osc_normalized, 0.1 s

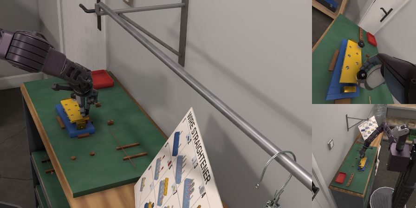R 409 -230 85, 0 -1 -100, 56 83 -1, 22, tips 12 22 104, 20 56 105, 5 57 105, -8 35 48, -18 35 43. Base. Camera -47 -1505 841, 44 76 -47, 87 -48 3

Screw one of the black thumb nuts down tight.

[-0.002, 0.003, -0.001, -0.001, 0.000, -0.192, 0.83, 0.000, 0.000, 0.000, 0.000, 0.000, 0.000, 0.000, 0.000, 0.000, 0.000, 0.000, 0.000, 0.000, 0.000, 0.000, 0.000, 0.000, 0.000]
